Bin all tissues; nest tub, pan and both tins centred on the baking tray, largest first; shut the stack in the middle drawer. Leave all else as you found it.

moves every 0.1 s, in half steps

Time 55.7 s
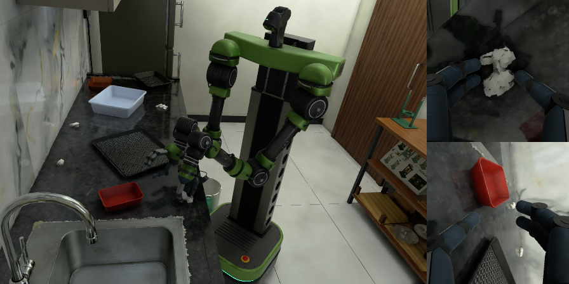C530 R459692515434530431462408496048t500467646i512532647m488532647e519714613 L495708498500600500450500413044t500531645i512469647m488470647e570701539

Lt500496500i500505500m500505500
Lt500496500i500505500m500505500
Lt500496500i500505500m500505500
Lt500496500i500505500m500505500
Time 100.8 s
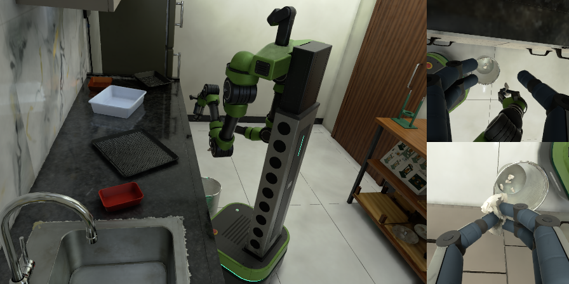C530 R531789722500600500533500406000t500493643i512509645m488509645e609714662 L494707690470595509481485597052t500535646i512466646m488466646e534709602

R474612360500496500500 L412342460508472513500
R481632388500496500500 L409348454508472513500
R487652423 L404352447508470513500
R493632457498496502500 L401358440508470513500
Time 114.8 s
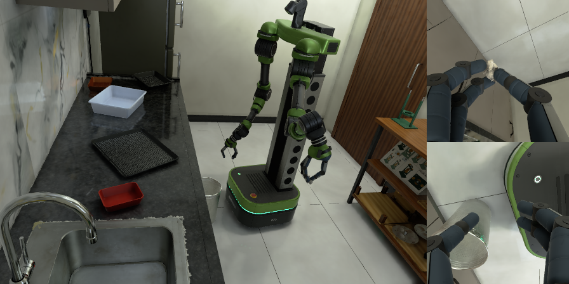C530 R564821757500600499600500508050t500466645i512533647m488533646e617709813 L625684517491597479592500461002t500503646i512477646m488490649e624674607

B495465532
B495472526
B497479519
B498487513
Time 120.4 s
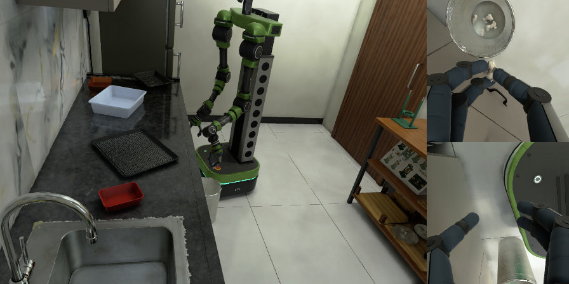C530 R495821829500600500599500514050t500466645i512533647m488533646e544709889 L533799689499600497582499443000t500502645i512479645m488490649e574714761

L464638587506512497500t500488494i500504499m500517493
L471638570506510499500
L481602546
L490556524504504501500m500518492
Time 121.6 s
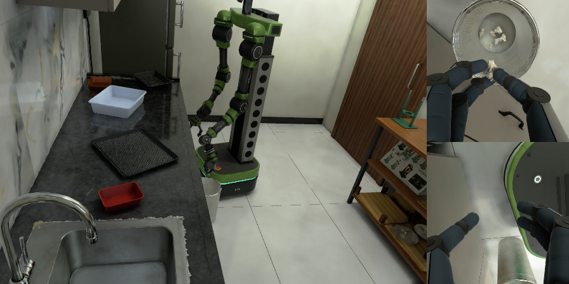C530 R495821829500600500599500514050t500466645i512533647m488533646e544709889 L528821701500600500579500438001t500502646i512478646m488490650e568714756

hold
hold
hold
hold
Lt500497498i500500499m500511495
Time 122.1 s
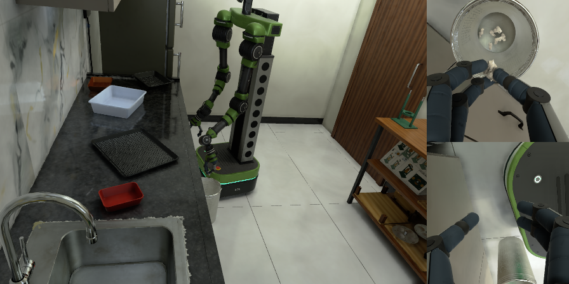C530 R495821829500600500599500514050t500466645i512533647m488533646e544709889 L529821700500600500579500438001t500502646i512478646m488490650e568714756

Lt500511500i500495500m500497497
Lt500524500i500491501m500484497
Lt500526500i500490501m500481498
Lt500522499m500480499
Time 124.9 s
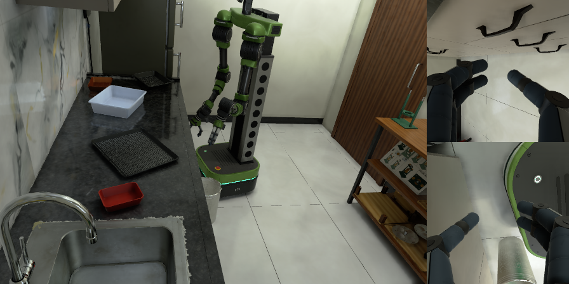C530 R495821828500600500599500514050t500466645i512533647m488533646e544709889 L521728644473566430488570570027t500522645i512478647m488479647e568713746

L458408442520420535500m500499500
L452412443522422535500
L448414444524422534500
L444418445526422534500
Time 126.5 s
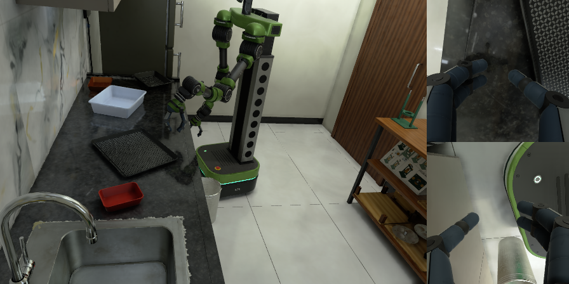C530 R495821828500600500599500514050t500466645i512533647m488533646e544709889 L472692607501597475406492468028t500523645i512478647m488478647e531671695

L402508437523430553500
L427516451518444546500
L457514471509464531500
hold
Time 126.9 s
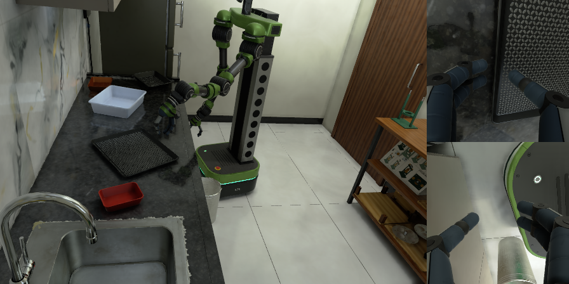C530 R495821828500600500599500514050t500466645i512533647m488533646e544709889 L457694598482597484426476437028t500523645i512478647m488478647e527659690

hold
hold
L502500502500500500500
hold
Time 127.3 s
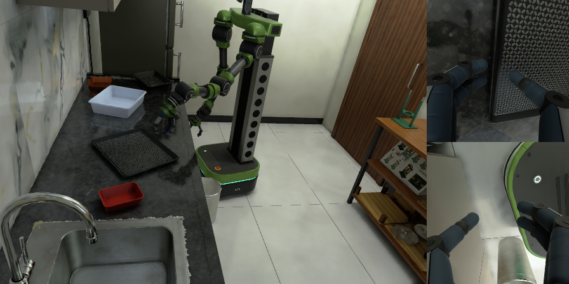C530 R495821828500600500599500514050t500466645i512533647m488533646e544709889 L457695598481597484427475436028t500523645i512478647m488478647e527659690

hold
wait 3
L501496506
hold
L501496506
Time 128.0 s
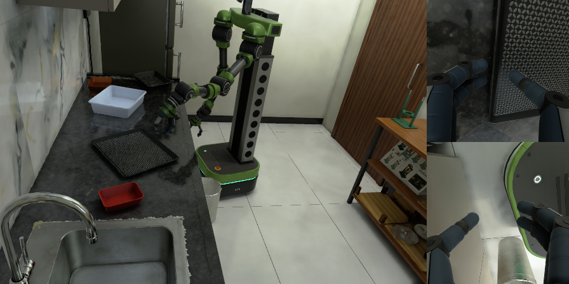C530 R495821828500600500599500514050t500466645i512533647m488533646e544709889 L457695598482597484427476436028t500523645i512478647m488478647e527659690

hold
hold
L490526504
L483552505502500502500
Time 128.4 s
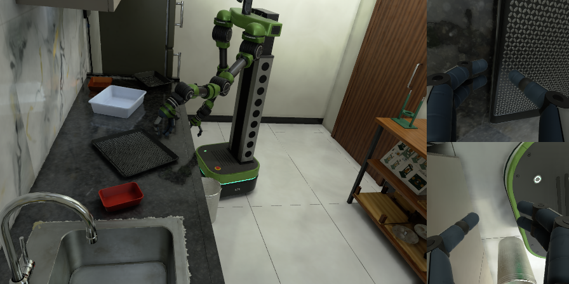C530 R495821828500600500599500514050t500466645i512533647m488533646e544709889 L456696598482597484427475436028t500523645i512478647m488478647e527659690

L481562505
L487552504
L495538505
L499530504t500496500i500505500m500505500
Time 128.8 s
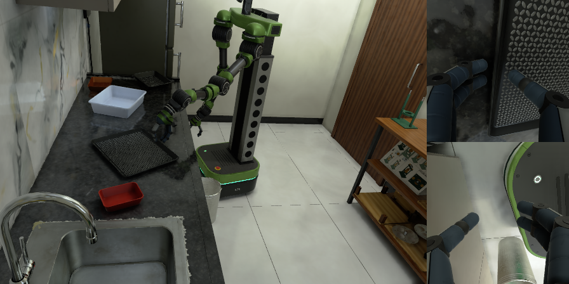C530 R495821828500600500599500514050t500466645i512533647m488533646e544709889 L454705599481597485427476436027t500523645i512478647m488478647e526658690

L501520504t500495500i500506500
Lt500495500i500506500m500506500
Lt500495500i500506500m500506500
Lt500495500i500505500m500506500
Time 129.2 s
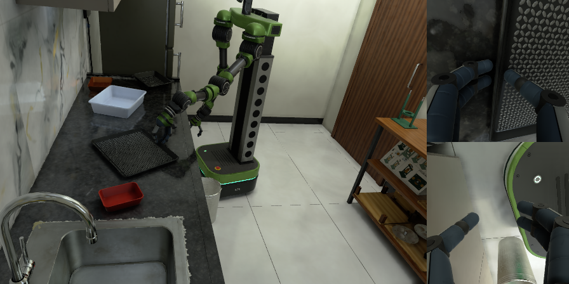C530 R495821828500600500599500514050t500466645i512533647m488533646e544709889 L454707599481597485427476436014t500516645i512486647m488485647e526659690

Lt500495500i500506500m500506500
Lt500495500i500506500m500506500
Lt500495500i500506500m500501500
Lt500495498i500504498m500505498
Lt500486493i500512494m500513494
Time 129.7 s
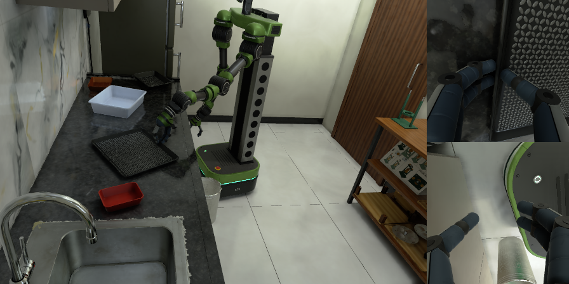C530 R495821828500600500599500514050t500466645i512533647m488533646e544709889 L454707599481597485427476436006t500512646i512490647m488489647e526659690

Lt500478487i500519490m500520490
Lt500476486i500520490m500521490
Li500521490m500521490
L503488504t500478488i500521489m500522489
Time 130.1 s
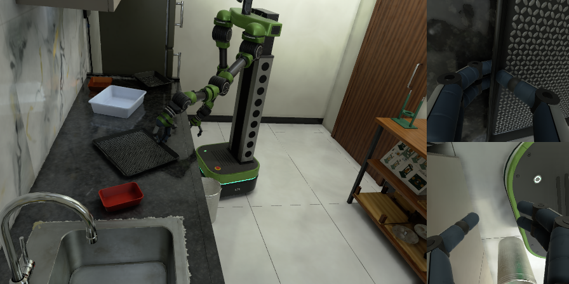C530 R495821828500600500599500514050t500466645i512533647m488533646e544709889 L454708599481597485427476436000t500505641i512490647m488490647e526659690

L505480505500506500500t500484492i500522488m500523488
L517476519500528500500t500487494
L535478537500554500500
L562486552502568500500
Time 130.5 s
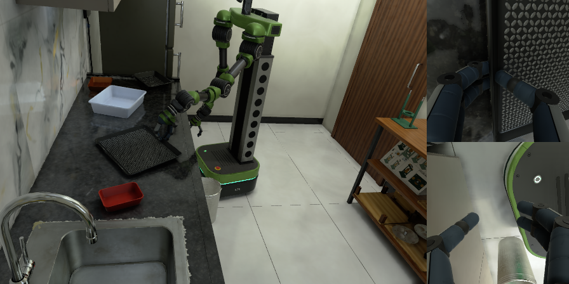C530 R495821828500600500599500514050t500466645i512533647m488533646e544709889 L457705602478597488418475449000t500505641i512490647m488492646e528662690

L581490559500570500500
L597492559502568500500i500524487m500520489
L604496553502562498500
L602500542502550498500
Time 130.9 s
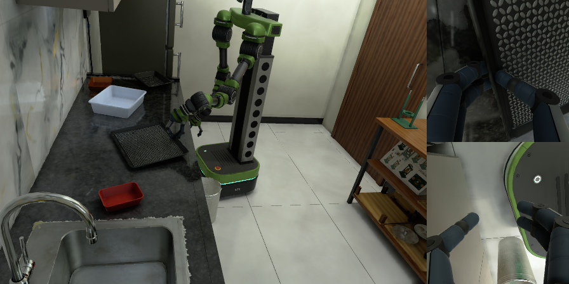C530 R495821828500600500599500514050t500466645i512533647m488533646e544709889 L472704610476597496405475481000t500505641i512489647m488493646e538672692

L595506535502534498500
L586512526502516500500
L575516524502502500500t500487495
L553512515
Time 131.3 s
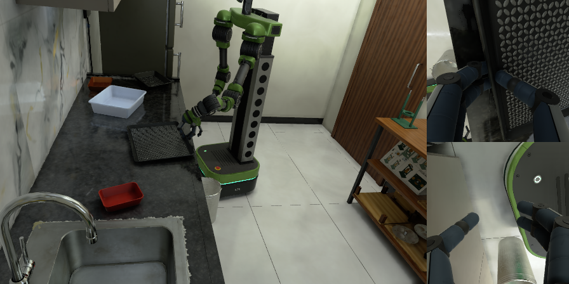C530 R495821828500600500599500514050t500466645i512533647m488533646e544709889 L485707614475597498404475489000t500505641i512490647m488493646e546679694

hold
hold
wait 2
L500500502t500491497i500519491m500515492
Lt500497499i500507498m500506498
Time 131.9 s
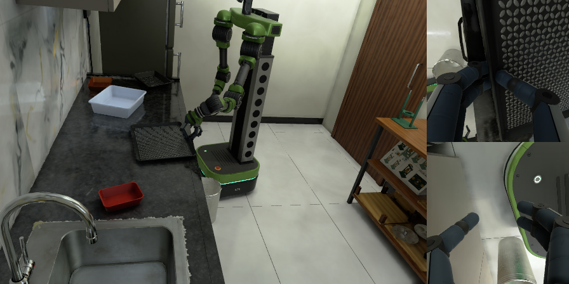C530 R495821828500600500599500514050t500466645i512533647m488533646e544709889 L487707614474597499404475488000t500505641i512490647m488492646e548682695

Lt500501500i500499500m500499500
Lt500502500i500498500m500498500
Lt500503500i500496500m500497499
L503500504t500504500i500495500m500496499
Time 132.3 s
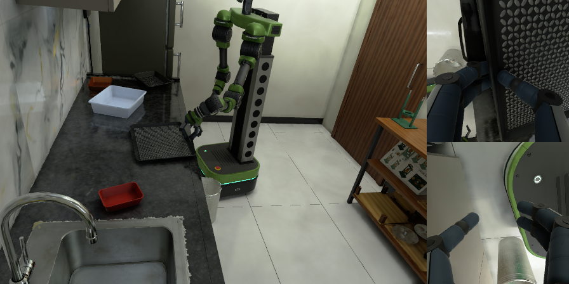C530 R495821828500600500599500514050t500466645i512533647m488533646e544709889 L487707614475597499404475488002t500508641i512489646m488490646e548681695

Lt500513503i500488501m500487500
Lt500517504i500486501m500486500
Lt500511503i500486501m500486501
Lt500503501i500487501m500489501
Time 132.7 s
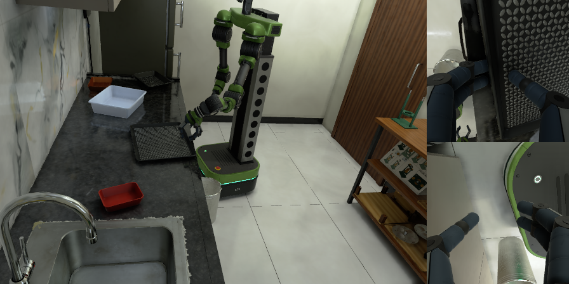C530 R495821828500600500599500514050t500466645i512533647m488533646e544709889 L487707615475597499404475489026t500523645i512480645m488479645e548681695

L502498502t500499501i500489502
L502484502m500493502
L502464502
L500448502i500495502m500497502
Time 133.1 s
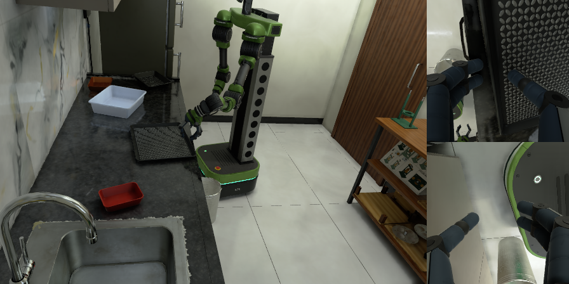C530 R495821828500600500599500514050t500466645i512533647m488533646e544709889 L488704615476597499404476488033t500522646i512472647m488472647e548681694

L495434507t500507500i500497500m500498500
L467428534498502500500i500500499
L434426566498504498500m500500499
L403438596498506498500
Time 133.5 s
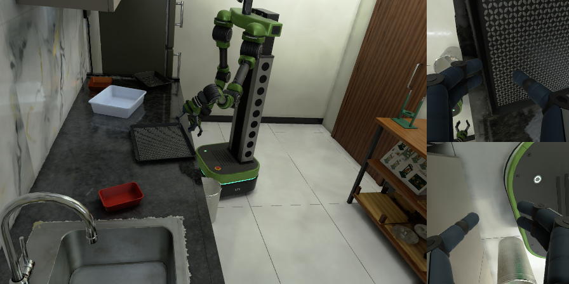C530 R496821828500600500599500514050t500466645i512533647m488533646e544709889 L482693620476597498404476490040t500529646i512472646m488472647e545679694

L385454613498506500500
L378470620498508500500
L375478623498510502500
L375482625498510502500
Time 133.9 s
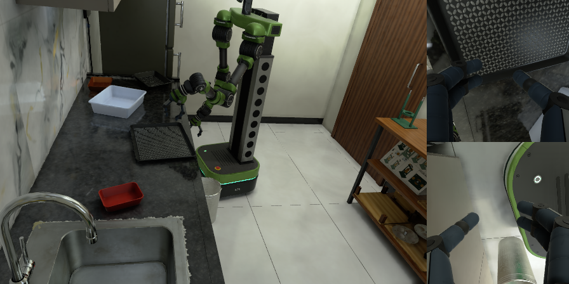C530 R495821828500600500599500514050t500466645i512533647m488533646e544709889 L462689639476597498403476494040t500529646i512472646m488472646e536682702

L375482625499512504500
L377480624499514504500
L377478622499516504500
L376474620499516504500
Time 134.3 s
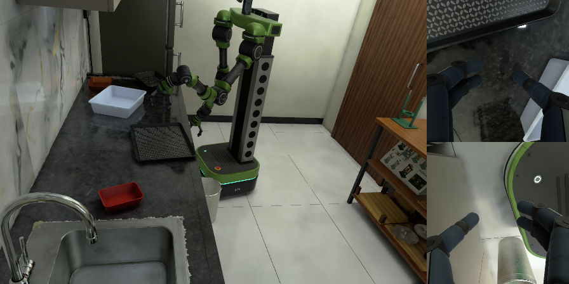C530 R495821828500600500599500514050t500466645i512533647m488533646e544709889 L442686659474597499403474502040t500529646i512472646m488472646e526683710

L374472621498518502500
L374470619500518502500
L374472619502516500500
L376482616502516500500
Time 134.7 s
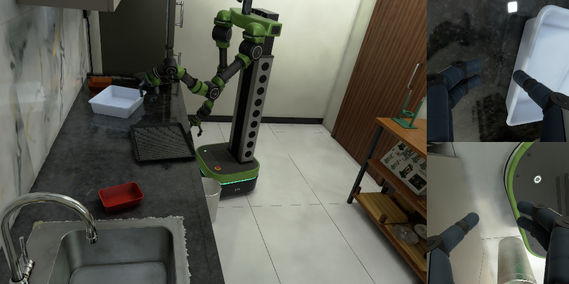C530 R495821828500600500599500514050t500466645i512533647m488533646e544709889 L422681678474596502404474511040t500529646i512472646m488472646e515678717

L384496609502514498500
L420504578
L457502544500506500500
hold
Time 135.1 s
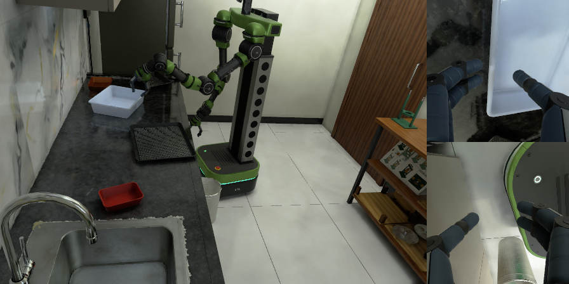C530 R495821829500600500599500514050t500466645i512533647m488533646e544709889 L409682690475597504405475516040t500529646i512472646m488472646e506673723

hold
hold
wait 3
L502500500
hold
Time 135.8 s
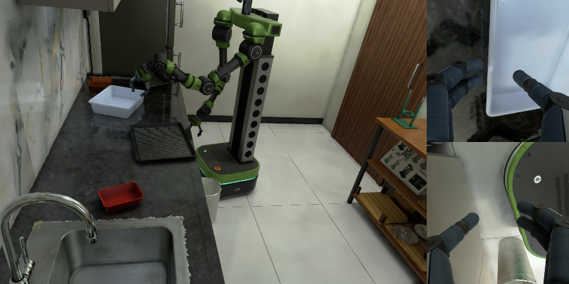C530 R495821829500600500599500514050t500466645i512533647m488533646e544709889 L409682690475597504405474516040t500529646i512472646m488472646e506673723

hold
L502498500
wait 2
L498528502
L492556503
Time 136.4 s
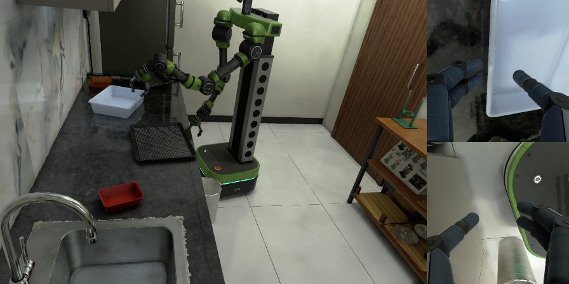C530 R495821829500600500599500514050t500466645i512533647m488533646e544709889 L408682690474597504405474516040t500529646i512472646m488472646e506673723

L493572505
L492566503
L496558503
L498550502t500495500i500504500m500504500
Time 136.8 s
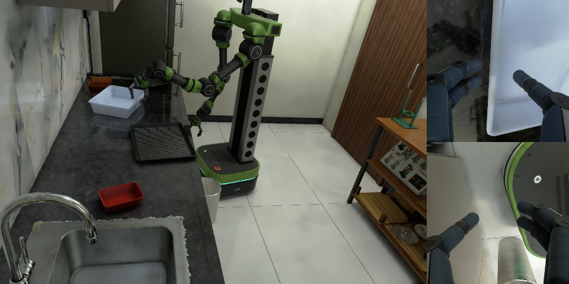C530 R495821829500600500599500514050t500466645i512533647m488533646e544709889 L407694691475597504405474516040t500529646i512472646m488472646e508676725

L498534502m500505500
L500518502t500495500i500504500
Lt500495500i500504500m500505500
Lt500495500i500504500m500505500
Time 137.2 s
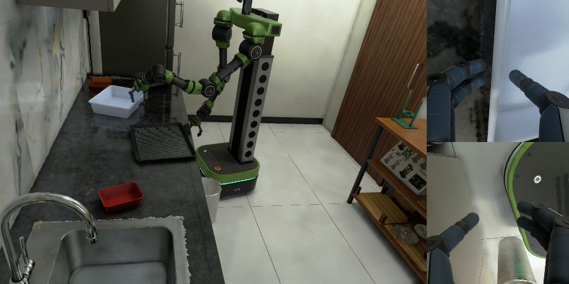C530 R495821829500600500599500514050t500466645i512533647m488533646e544709889 L407698691475597504405474516029t500523646i512476646m488477646e509678725

Lt500495500i500504500m500505500
Lt500495500i500504500m500505500
Lt500495500i500504500m500505500
Lt500495500i500504500m500505500
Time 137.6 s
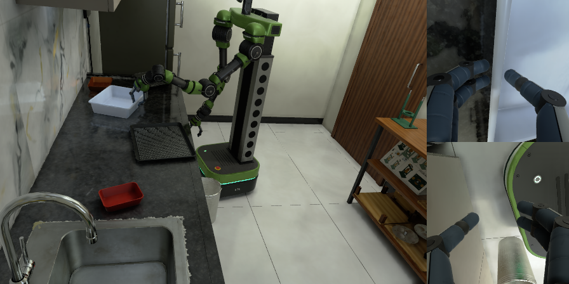C530 R495821829500600500599500514050t500466645i512533647m488533646e544709889 L407698691475597504405474516018t500517646i512481646m488483646e509678725

Lt500495500i500504500m500505500
Lt500495500i500504500m500505500
Lt500495500i500504500m500505500
Lt500495500i500504500m500505500
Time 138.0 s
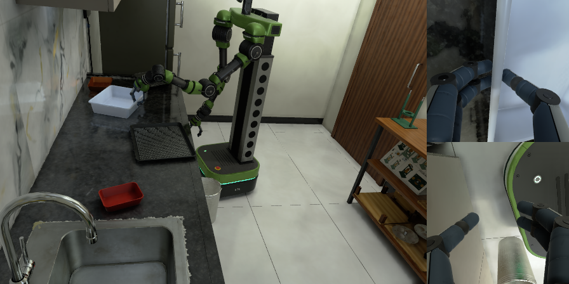C530 R495821829500600500599500514050t500466645i512533647m488533646e544709889 L407698691475597504405474516007t500511646i512486646m488489647e509678725

Lt500499500i500504500m500505500
Li500504500m500505500
Li500504501m500500499
Li500504500m500499499
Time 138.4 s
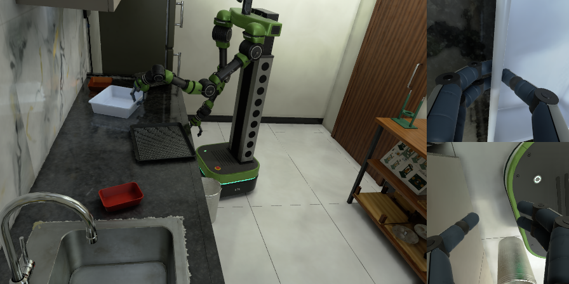C530 R495821829500600500599500514050t500466645i512533647m488533646e544709889 L407698691475597504405474516002t500510646i512490647m488492647e509678725

Li500505500
Lt500494498i500504499m500504499
Lt500484492i500510495m500512495
Lt500476487i500517491m500518492
Lt500475485i500519489m500519490
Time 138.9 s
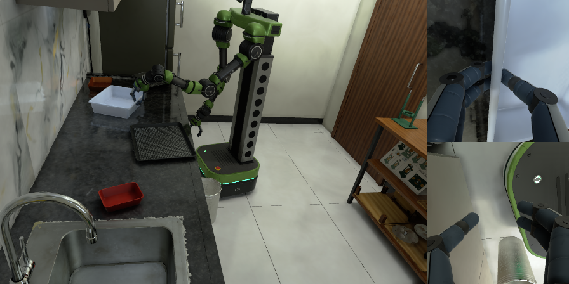C530 R495821829500600500599500514050t500466645i512533647m488533646e544709889 L407698691475597504405474516000t500507645i512493646m488493646e509678725

L502496502500500502500t500476486
L502484502502500510500
L504468499503500520500m500519491
L506444499505500532500
L511428496506498535500
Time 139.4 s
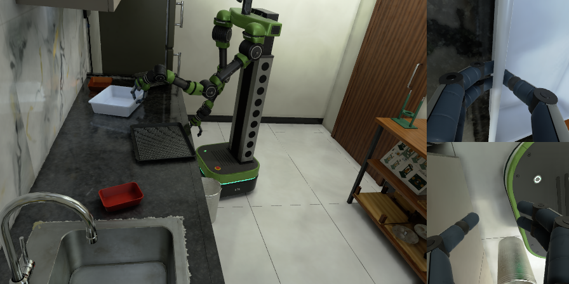C530 R495821829500600500599500514050t500466645i512533647m488533646e544709889 L407695691467594506407467516000t500508645i512493646m488493645e511680725

L532420474505496530500
L558424448503492518500
L582446419501490508500t500475485i500517491
L599472402500488502500
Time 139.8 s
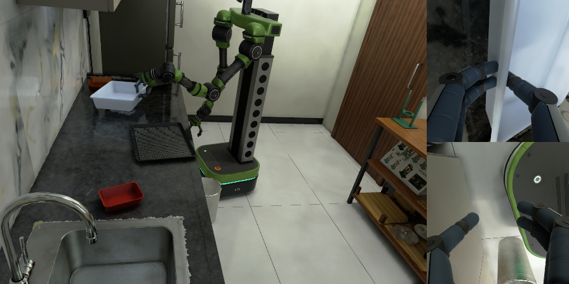C530 R495821829500600500599500514050t500466645i512533647m488533646e544709889 L413683684455589506412455512000t500509645i512493645m488494645e516683721

L606492395500488502500
L610500394500488500500
L610500394500488500500
L610498394500488500500
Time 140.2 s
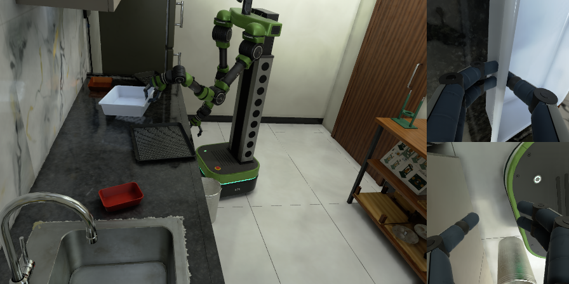C530 R495821828500600500599500514050t500466645i512533647m488533646e544709889 L428682669455589504411455507000t500509645i512493645m488494645e524685715

L610494394500486502500
L610492394500484502500
L610486396498482502500
L610484396498482500500
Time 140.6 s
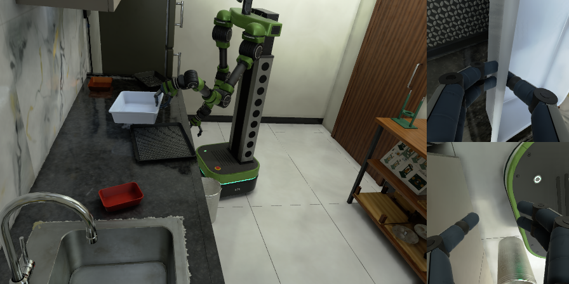C530 R495821828500600500599500514050t500466645i512533647m488533646e544709889 L447682649455589500411455498000t500509645i512493645m488494645e533686708

L610482396498480500500
L610484396500478500500
L610488396500474500500
L610494396500472500500
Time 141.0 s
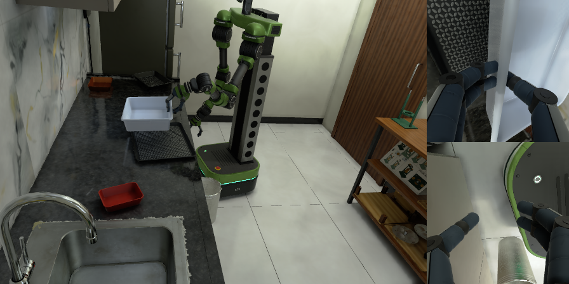C530 R495821828500600500599500514050t500466645i512533647m488533646e544709889 L465680631455589494412455488000t500508645i512493645m488494645e541684701

L609508399498470500500
L600518406498468502500
L572518433498476502500
L541512465i500517492
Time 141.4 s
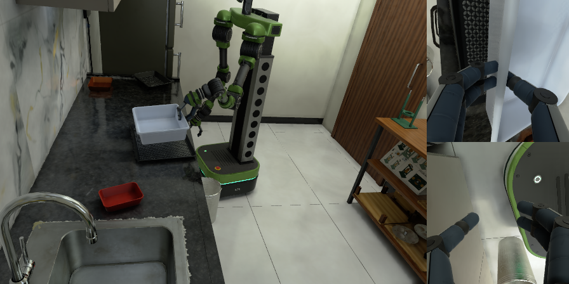C530 R495821828500600500599500514050t500466645i512533647m488533646e544709889 L481682615457589487415455473000t500509645i512493645m488494645e548683697

hold
hold
L501496504
hold
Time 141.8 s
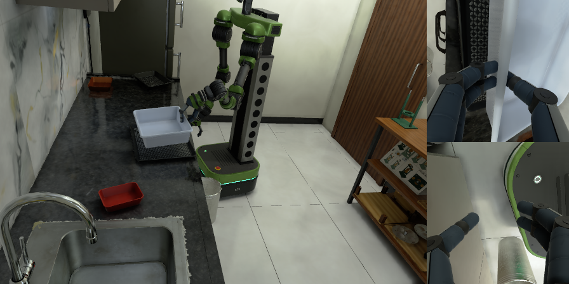C530 R495821828500600500599500514050t500466645i512533647m488533646e544709889 L482683613457589486415455472000t500508645i512493645m488494645e549683696

hold
hold
L499494506
hold
hold
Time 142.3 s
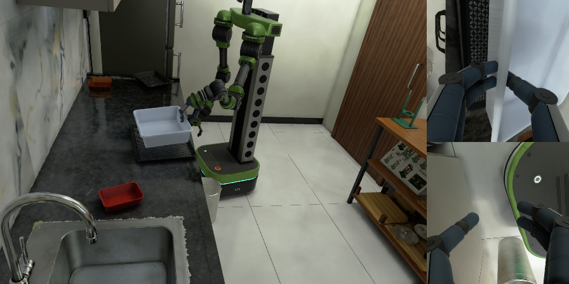C530 R495821828500600500599500514050t500466645i512533647m488533646e544709889 L482683614457589486415455472000t500508645i512493645m488494645e549683697

hold
hold
L502520502t500475484i500516493m500519490
L500542500500502500500
